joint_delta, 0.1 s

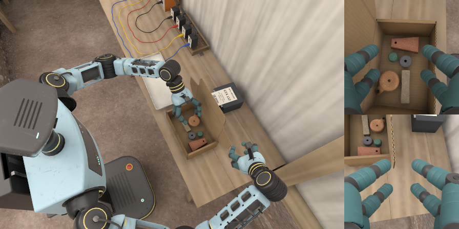R joints 63 42 -38 71 94 -89 25, 599 -217 249, 17 65 -74, 99 -12 12, 24, tips 19 -20 131, 19 20 131, -19 20 131, -19 -20 131. L joints 51 30 -48 97 79 -75 51, 513 12 178, 11 -65 -75, -99 -7 -8, 52, tips 19 32 131, 19 -36 131, -19 -38 132, -19 35 131. Torso joints 702. Base. Camera 283 -329 1101, 16 38 -91, 90 -43 -1

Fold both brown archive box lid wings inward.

R500500499500499500501499i500499500m500499500r500501500 L506591558540562442481479t500488500i500512500m500511500r500488500 B500500500
